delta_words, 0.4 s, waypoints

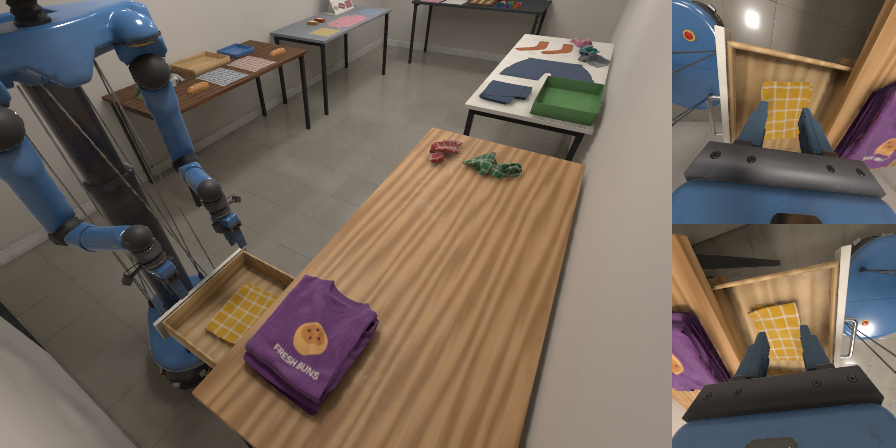R -536 887 649, 22 96 -14, -81 26 52, 44. L -390 886 859, 22 96 -14, 81 -26 -52, 44. Base. Camera 1798, -3 68 73, 100 4 0

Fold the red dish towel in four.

R right 2 up 1 away 3 tipaway 0 L right 2 down 1 away 3 tipaway 0 B499559503
